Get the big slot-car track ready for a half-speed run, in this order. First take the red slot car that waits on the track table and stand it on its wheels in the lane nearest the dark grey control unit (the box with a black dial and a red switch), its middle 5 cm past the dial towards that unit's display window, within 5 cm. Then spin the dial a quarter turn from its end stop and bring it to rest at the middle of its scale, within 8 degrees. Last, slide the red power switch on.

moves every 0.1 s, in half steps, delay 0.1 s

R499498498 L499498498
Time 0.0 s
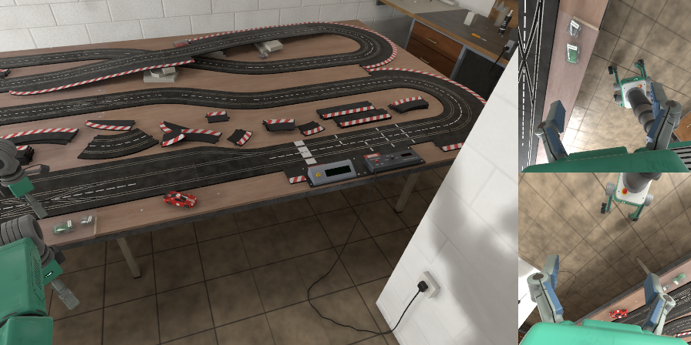C543 R379690353500600500421500561116e418633277 L321700429500600500579500439116e242624405

B502499502
B508496506
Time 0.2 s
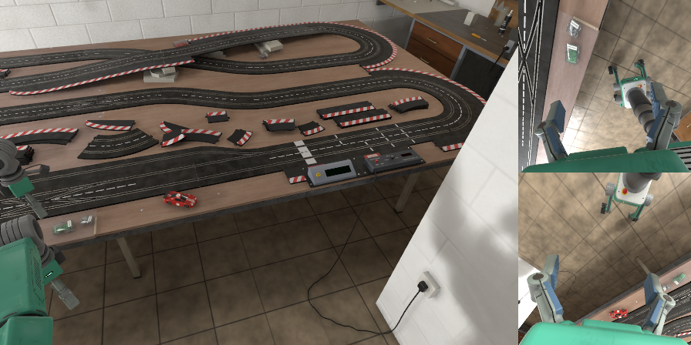C543 R379690353500600500420500561116e418633278 L321700429500600500579500439116e242624406

B515491511
B523487516
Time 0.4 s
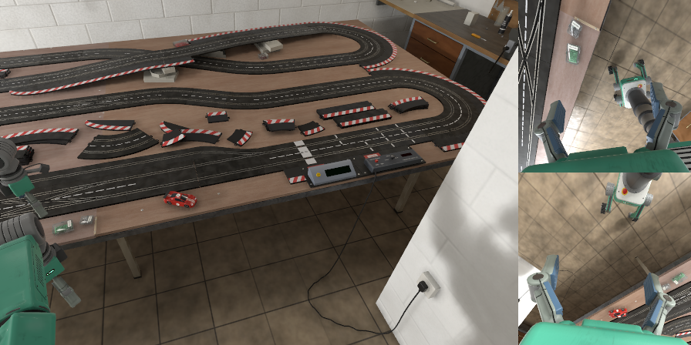C543 R381690356500600500419500559116e422633281 L321700431500600500580500441116e244624406

B531483521
B537480526
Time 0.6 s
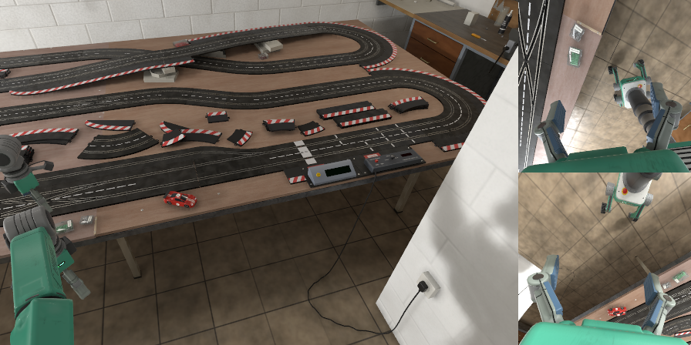C543 R387690362500600500418500557116e429634288 L324700435500600500582500443116e248624408

B543477531
B549475535
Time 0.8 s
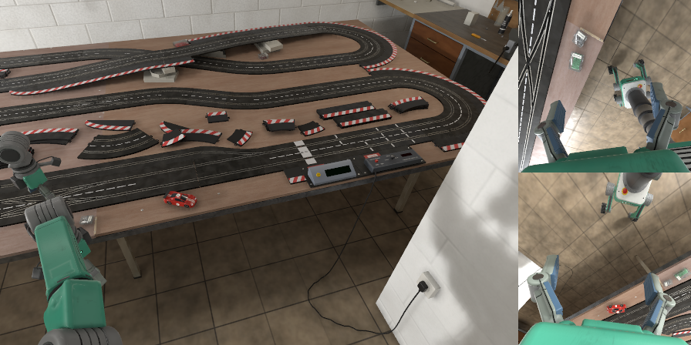C543 R394690370500600500415500553116e440634299 L328700440500600500585500447116e253624410

B553473537
B557471540
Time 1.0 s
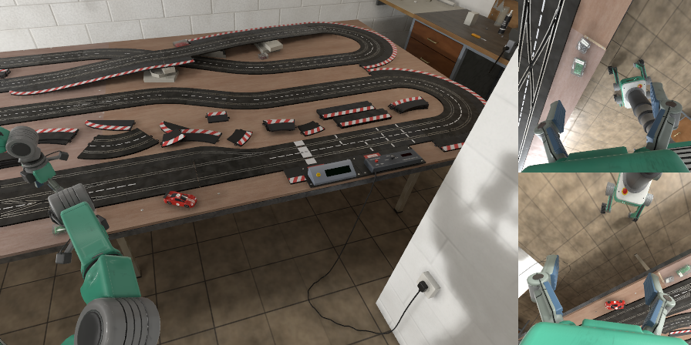C543 R402690382500600500412500548116e451634313 L332700448500600500588500452116e258624413

B559469542
B561469543
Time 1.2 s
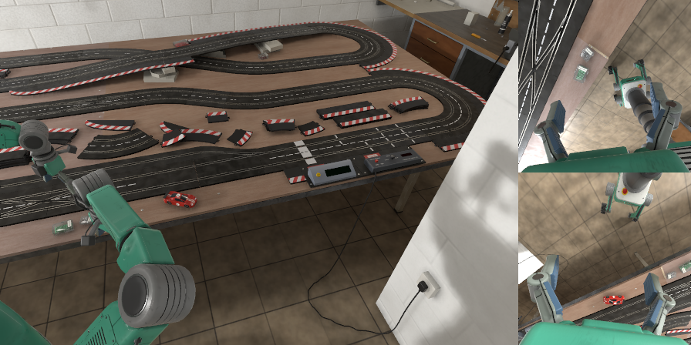C543 R410690395500600500409500542116e464633329 L336700456500600500591500458116e264624416

B561469543
B560469543
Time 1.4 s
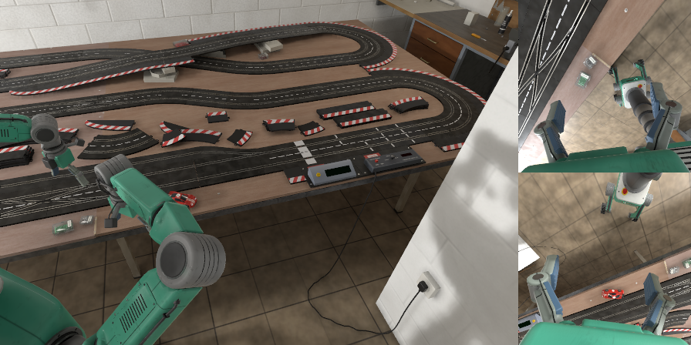C543 R417690409500600500407500536116e475633347 L340700465500600500593500464116e270624420

L496496498 B559469542
B557471540
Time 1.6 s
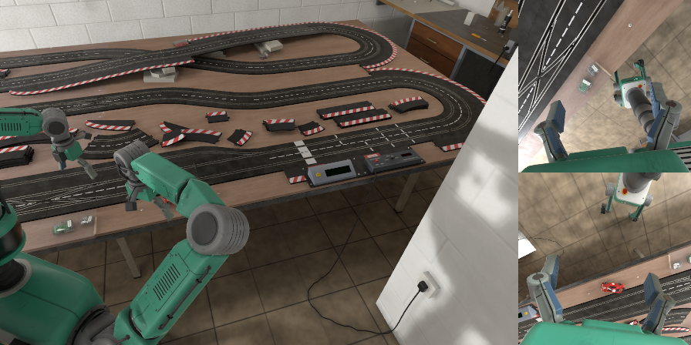C543 R424690423500600500405500530116e485633365 L343700474500600500595500470116e276624425

R496496498 B553473538
B549474535
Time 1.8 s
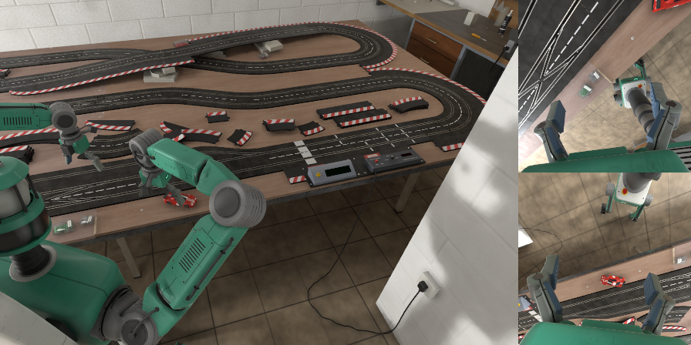C543 R429690436499600499403500524116e493633382 L345700482500600500597500476116e281624429

B543477531
B537480526
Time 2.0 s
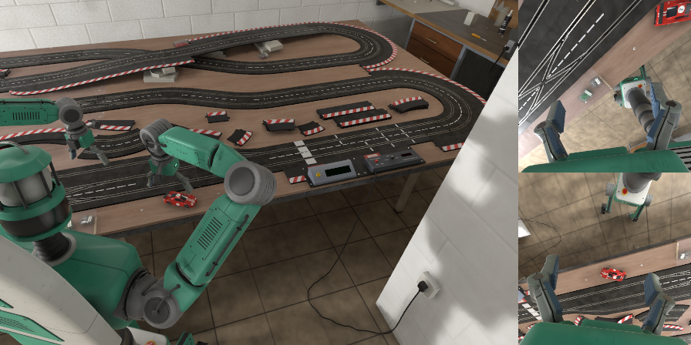C543 R432690447500600499402500519116e499633396 L346700489500600500598500481116e285624433

B530484521
B523487517
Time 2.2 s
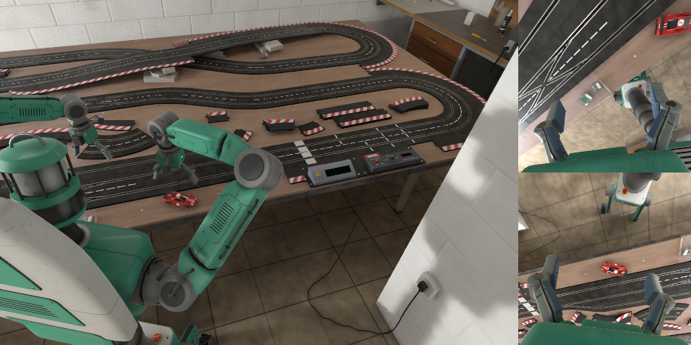C543 R434690455500600499401500516116e503633406 L347700494500600500599500484116e287624436

B516492511
B508496505
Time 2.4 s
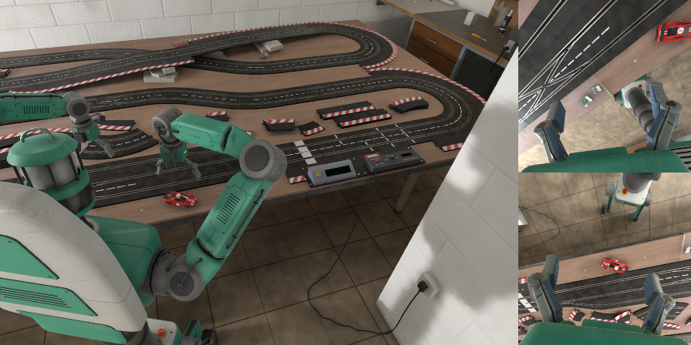C543 R435690459500600499401500514116e505633412 L347700497500600500599500486116e289624438

hold
hold
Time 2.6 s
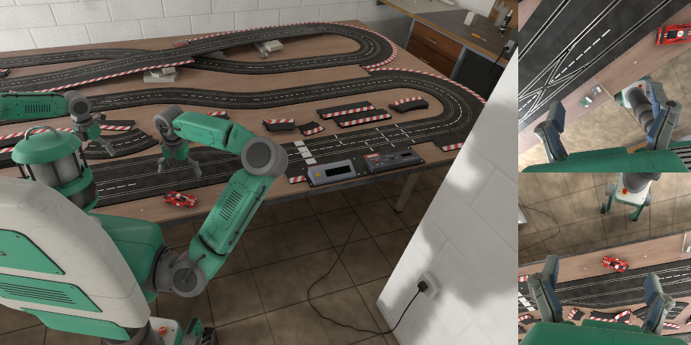C543 R435690460500600499401500514116e505633413 L347700497500600500599500486116e289624438

hold
hold
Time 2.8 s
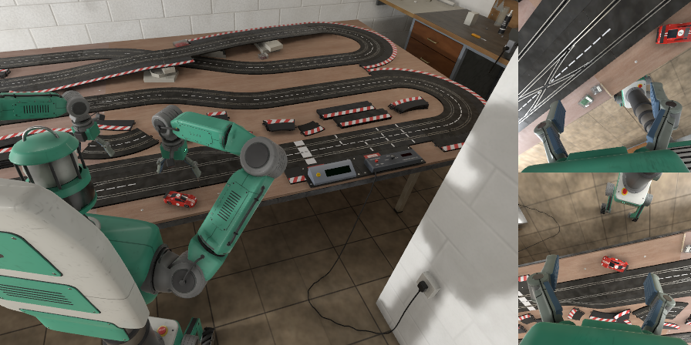C543 R435690459500600500401500514116e505633413 L346700497500600500599500486116e289624438

hold
hold
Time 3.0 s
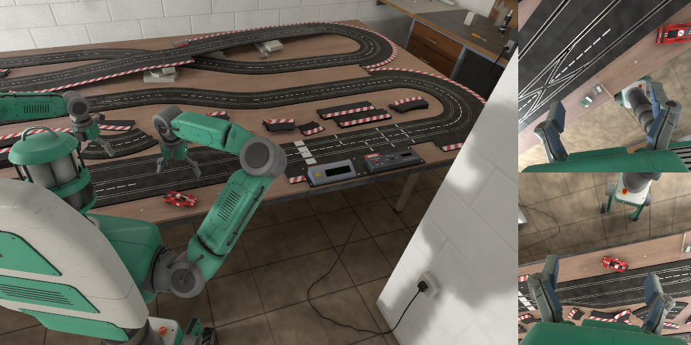C543 R435690460500600500401500514116e505633413 L347700497500600500599500486116e289624438

hold
hold
R500498500500502500468
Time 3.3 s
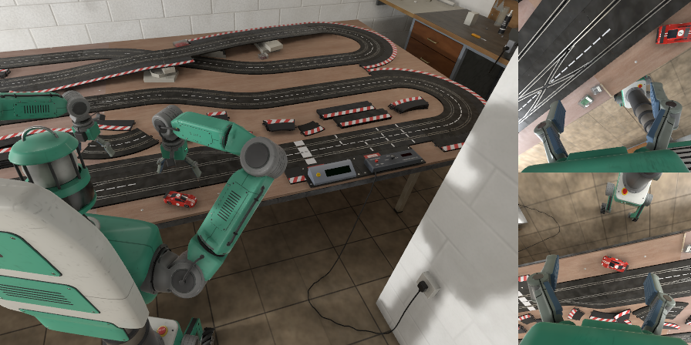C543 R435690460500600500401500514116e505633413 L347700497500600500599500486116e289624438

R497504503500510500500
R494512507500520500500
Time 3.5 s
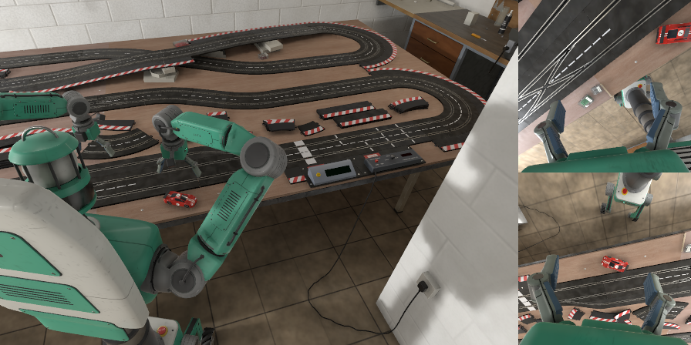C543 R435690460500600500401500516116e505633413 L347700497500600500599500486116e289624438

R491522514500528500500
R487528522502532500500
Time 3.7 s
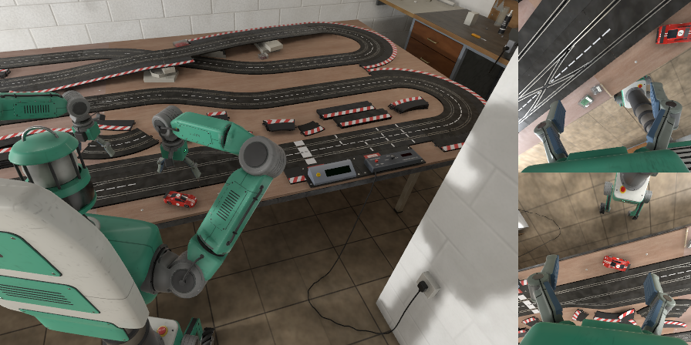C543 R434692461500600499403500524105e504633414 L347700497500600500599500486116e289624438

R486536528502536500500
R483542531500536500500
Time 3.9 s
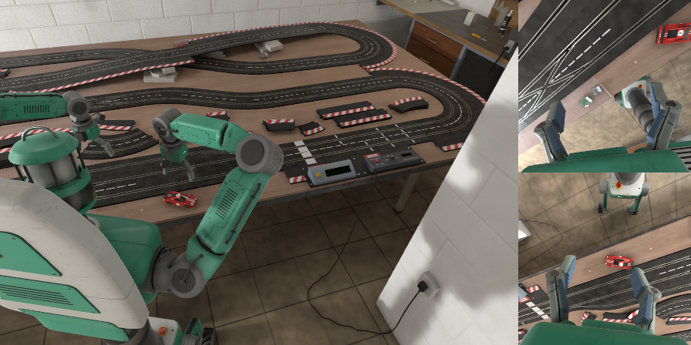C543 R432696464500600500407500537084e501633416 L347700497500600500599500486116e289624438

R481546533500536500500
R480544535502536500500
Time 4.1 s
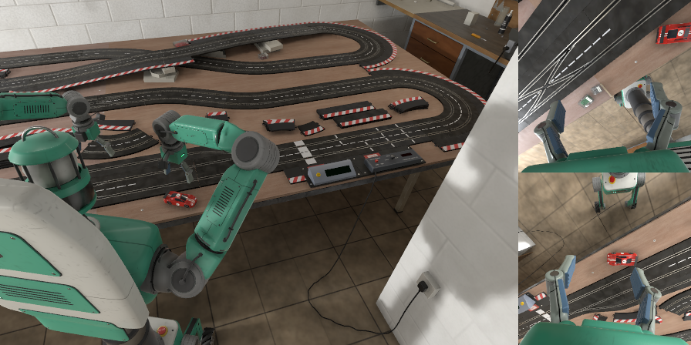C543 R431701468500600499413500549084e497633420 L347700497500600500599500486116e289624438

R482544535502536500500
R483544533502534500500
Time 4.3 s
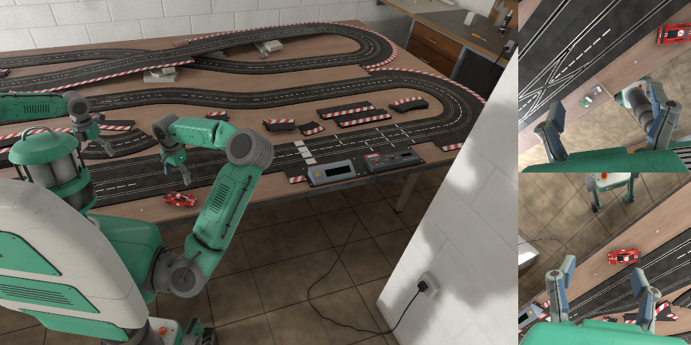C543 R428707472500600500421500561084e494634423 L347700497500600500599500486116e289624438

R483544533502534500500
R483544533500536500500e461508529
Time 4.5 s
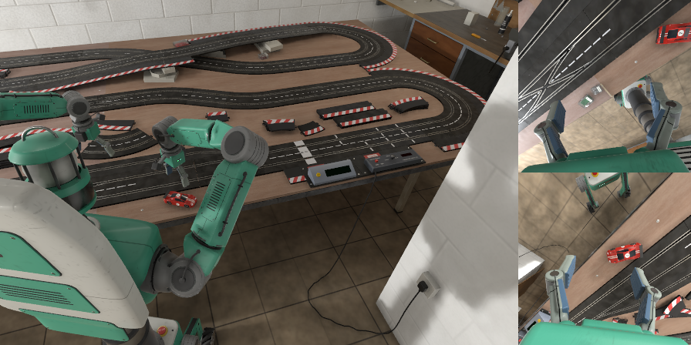C543 R426712476500600500430500571084e490635427 L347700497500600500599500486116e289624438

R483544533500536500500
R483544531502536500500
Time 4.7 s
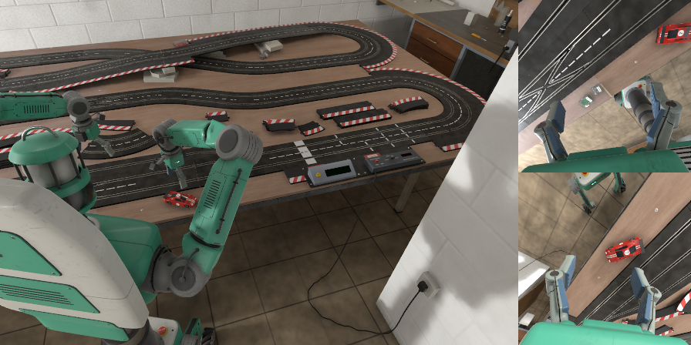C543 R425717480500600499440501580084e485636430 L347700497500600500599500486116e289624438

R483546531502536500500
R485548532502534500500
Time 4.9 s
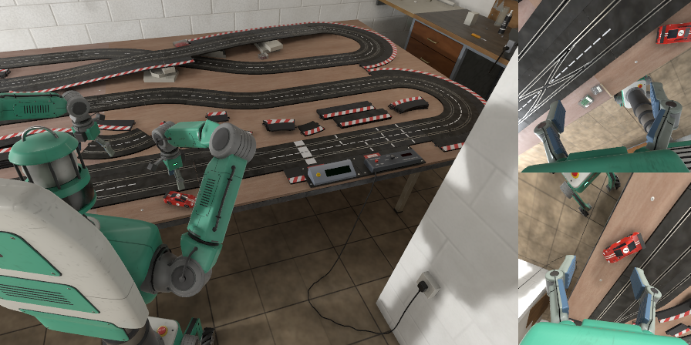C543 R423723484500600499452501588084e481638433 L346700497500600500599500486116e289624438

R486548530502534500500
R486548528502536500500
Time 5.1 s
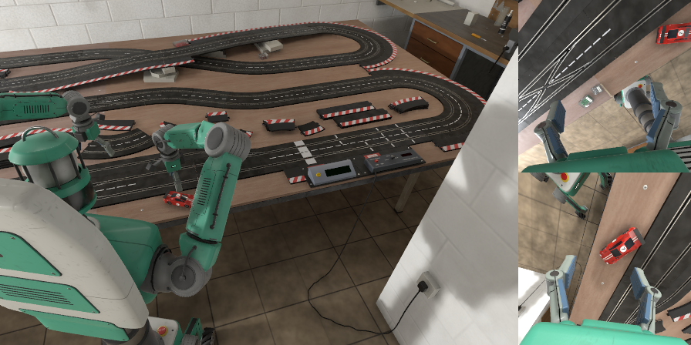C543 R421728488500600499464501593084e478640436 L347700497500600500599500486116e289624438

R486550526502536500500
R487550524502534500500e464524527
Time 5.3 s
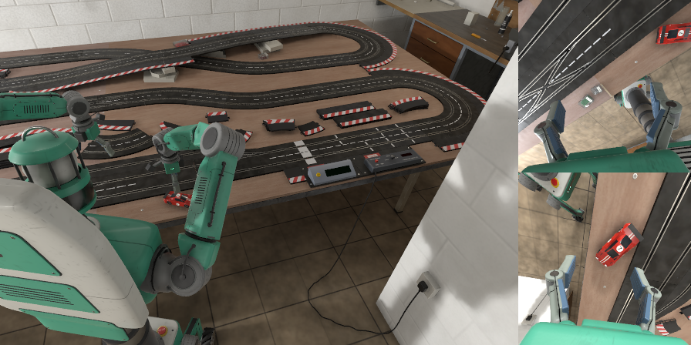C543 R419734491500600500478500598084e474643440 L346700497500600500599500486116e289624438

R490552518502534500500e464524525
R493550515502536500500e469524522
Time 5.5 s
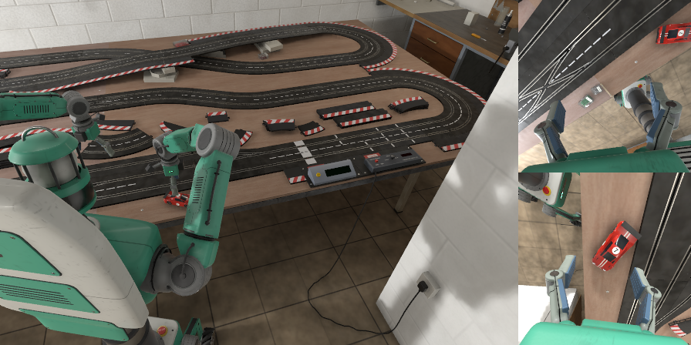C543 R417740494500600500491500600084e470645442 L346700497500600500599500486116e289624438

R496544509502536500500e473522519
R499534506502534500500e479516514
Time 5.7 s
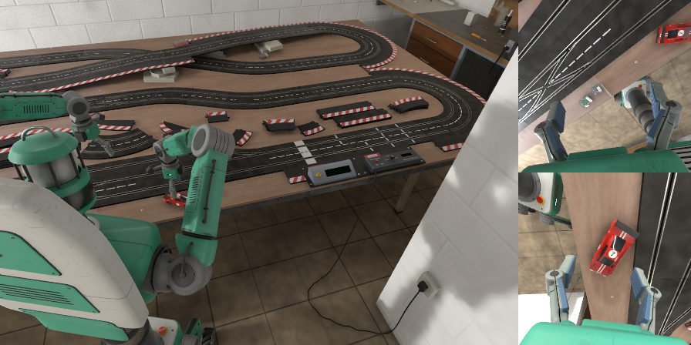C543 R417746495501600500505500600084e467647444 L346700497500600500599500486116e289624438

R500522502500530502500e484512509
R500512500500524502500e489508506
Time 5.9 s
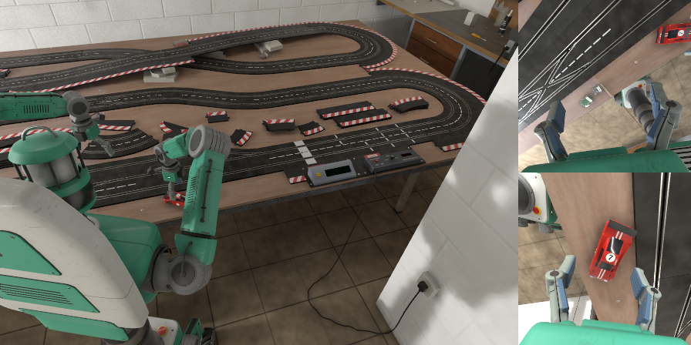C543 R416750496500600500518500598084e465648445 L346700497500600500599500486116e289624438

R500504498502514500500e493504503
hold
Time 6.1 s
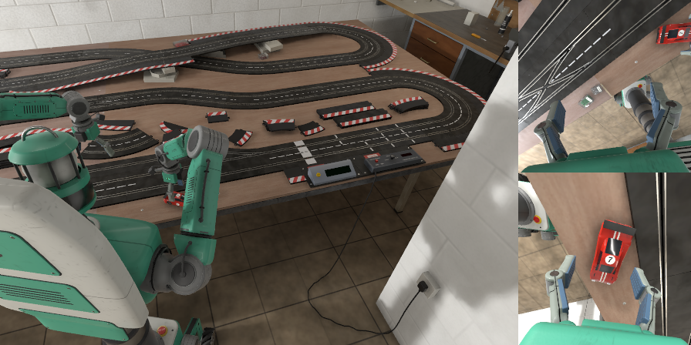C543 R416751496500600500526500597084e464648445 L346700497500600500599500486116e289624438

hold
hold
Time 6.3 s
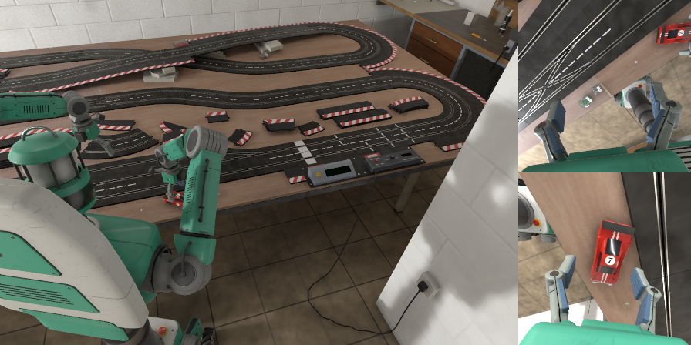C543 R416751496500600500527500596084e464648445 L346700497500600500599500486116e289624438

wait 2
R503496497
R503494495
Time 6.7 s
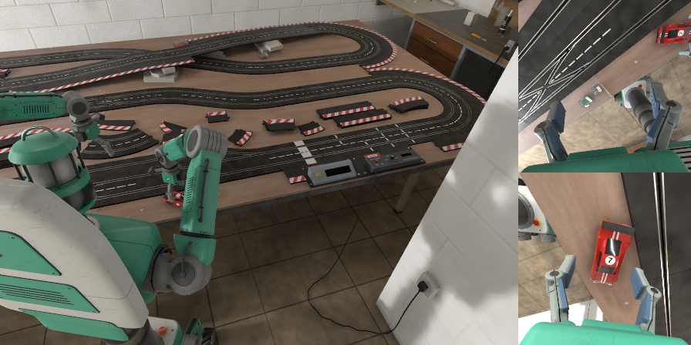C543 R416751496500600500526500596084e464648445 L346700497500600500599500486116e289624438

hold
hold
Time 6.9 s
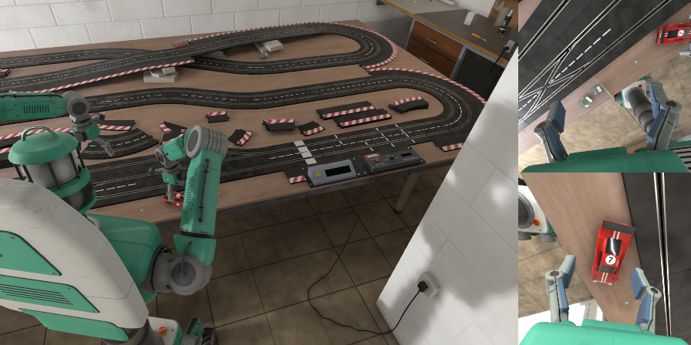C543 R416751496500600500526500596084e464647444 L346700497500600500599500486116e289624438

hold
R514504501
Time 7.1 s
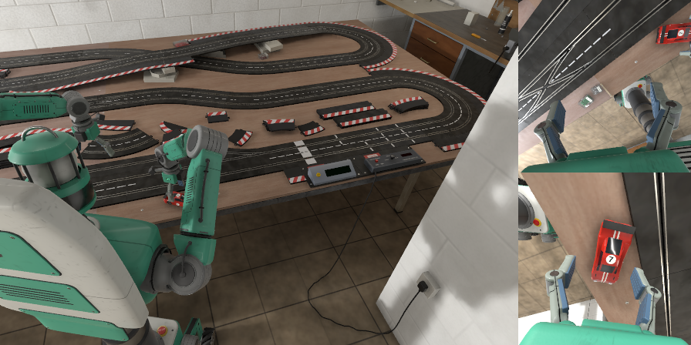C543 R416751496500600500526500596084e464647444 L346700497500600500599500486116e289624438

R524512503
R524528503498500500500
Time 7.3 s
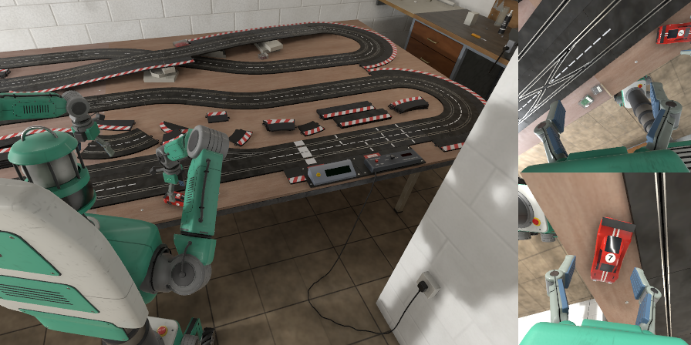C543 R419752496500600500526500596084e466648445 L346700497500600500599500486116e289624438

R518538502
R510540500
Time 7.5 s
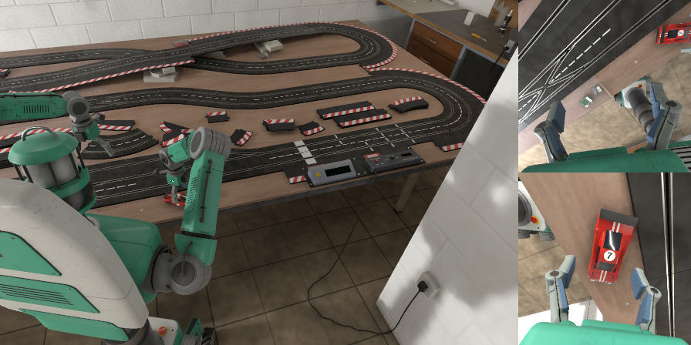C543 R421757497500600499526501596084e466651446 L347700497500600500599500486116e289624438

R504536499
R500528498
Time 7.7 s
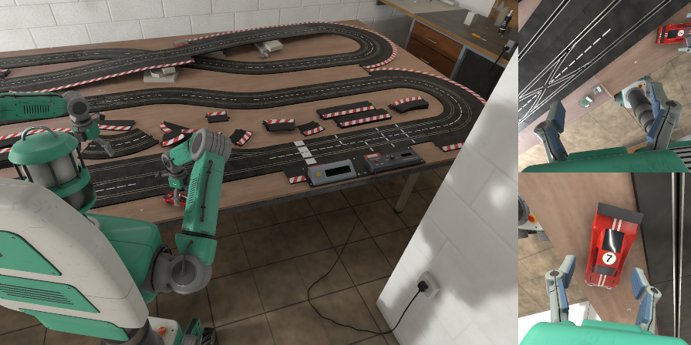C543 R421761497500600499526501596084e466654448 L346700497500600500599500486116e289624438

R500518498
hold
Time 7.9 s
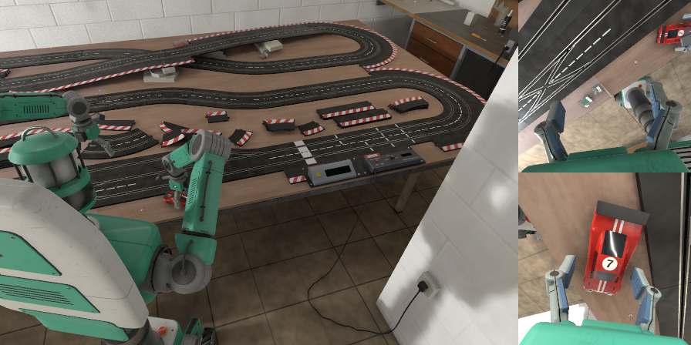C543 R421764497500600499526501596084e466655449 L346700497500600500599500486116e289624438

R502500498
hold
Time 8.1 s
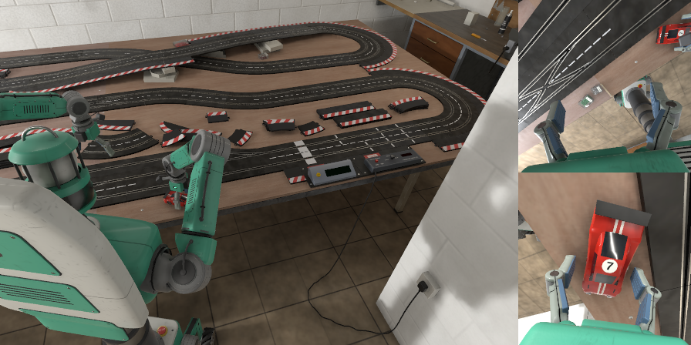C543 R421764497500600499526501596084e466655449 L346700497500600500599500486116e289624438

R502498498500500500468
hold
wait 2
